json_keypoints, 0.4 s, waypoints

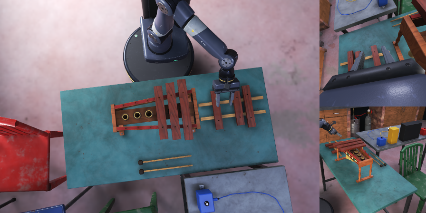R 518 251 220, 76 -1 -65, -1 -100 1, 50. Base. Camera 614 -73 1306, -11 2 -99, 12 99 0
{"arm": {"points": [427.4, 252.2, 298.5, 518.6, 286.0, 219.9, 518.0, 215.6, 220.4]}, "base": [0.0, 0.0, 0.000]}

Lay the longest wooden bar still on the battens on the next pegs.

{"arm": {"points": [424.3, 365.9, 210.4, 515.6, 400.7, 132.4, 515.5, 330.3, 132.6]}}
